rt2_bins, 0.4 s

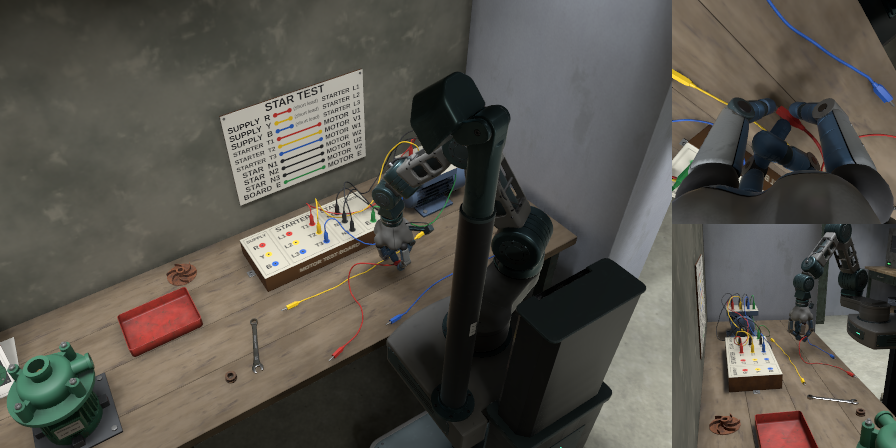R 416 -13 830, 1 -8 -100, -3 100 -8, 0, tips 0 -29 163, 23 0 160, 0 -24 98, 0 0 148. Base. Camera -532 624 2006, 67 -32 -67, -49 -87 -7

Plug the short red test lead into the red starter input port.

0 128 128 128 128 128 128 255 128 142 121 128 128 128 128 128 128 128 128 128 128 128 128
